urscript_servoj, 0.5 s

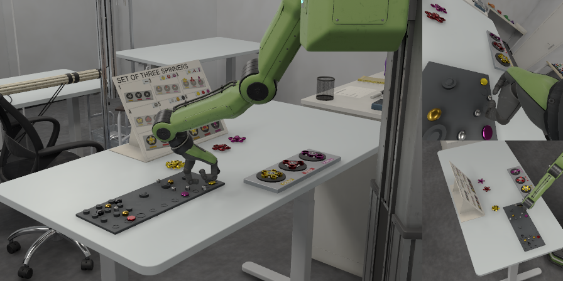R joints 17 21 47 -98 146, 338 -418 25, -1 0 -100, -93 -36 1, 7, tips 18 31 106, 18 63 108, 6 43 74, -10 40 66. Torso joints 907. Camera 283 1114 668, 2 -95 -32, -100 -2 0
servoj([0.3018, 0.3597, 0.8214, -1.7098, 2.5568])
rq_move(237)
set_thumb([0.018, 0.031, 0.106])
set_index([0.018, 0.063, 0.108])
set_middle([0.006, 0.043, 0.074])
set_ring([-0.010, 0.040, 0.066])
set_torso([0.907])

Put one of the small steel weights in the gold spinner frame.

servoj([0.2922, 0.3634, 0.8202, -1.6975, 2.5554])
rq_move(236)
set_ring([-0.010, 0.040, 0.065])
